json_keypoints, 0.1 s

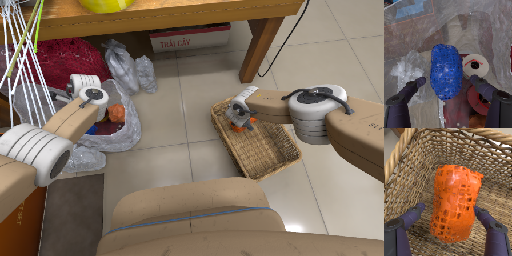R 494 -264 84, 26 -31 -91, -80 -59 -3, 83, tips 0 -52 147, 0 48 148. L 533 388 199, -2 59 -81, 98 -14 -12, 83, tips 0 50 146, 0 -50 147. Camera 200 -7 845, 35 -5 -93, -14 -99 0
{"right": {"points": [463.1, -227.2, 194.0, 536.0, -233.7, 85.8, 452.9, -295.1, 82.9], "thumb": [0.0, -51.8, 146.6], "index": [0.0, 48.2, 147.9]}, "left": {"points": [535.1, 317.5, 295.8, 583.9, 380.9, 192.5, 482.2, 395.3, 205.1], "thumb": [0.0, 50.3, 146.2], "index": [0.0, -49.8, 146.7]}}

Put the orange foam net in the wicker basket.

{"right": {"points": [463.1, -227.0, 194.2, 544.0, -227.8, 86.3, 445.2, -300.8, 82.8], "thumb": [0.0, -58.5, 145.4], "index": [0.0, 61.0, 145.3]}, "left": {"points": [534.4, 325.9, 281.2, 583.7, 389.9, 178.4, 481.9, 403.8, 190.4], "thumb": [0.0, 50.1, 146.2], "index": [0.0, -49.5, 146.9]}}
